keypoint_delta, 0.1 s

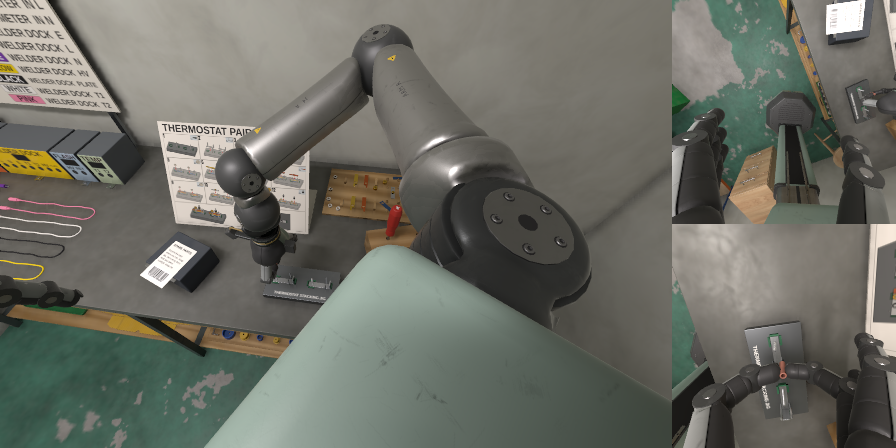R -146 590 329, -4 100 9, 19 -8 98, 2, tips 0 -12 129, 23 84 142, 0 8 130, -23 83 143. L -334 272 55, 0 100 0, 62 0 79, 126, tips 0 76 145, 23 -74 147, 0 -74 147, -23 -74 147. Base. Head -52 52. Camera 675, 0 79 61, 100 0 0

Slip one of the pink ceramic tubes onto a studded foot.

R493511493500499504497500495t500503499i500500500m500495497r500501499 L500500500500500500500500500 B500500500
